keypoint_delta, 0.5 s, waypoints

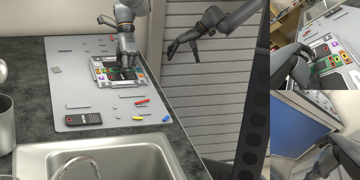R 244 779 1733, 0 100 0, -99 0 16, 96, tips 17 -13 122, 29 106 123, 6 107 125, -18 107 121. L -12 717 1465, -11 99 -6, -38 2 93, 18, tips 17 -22 108, 26 -68 109, 6 -45 63, -13 -42 57. Camera 1546, 2 48 88, 100 -5 0

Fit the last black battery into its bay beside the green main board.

R500500499t500500500i500500500m500500500r500500500 L496478499481498514525501488t500516511i501482510m500500506r500501505
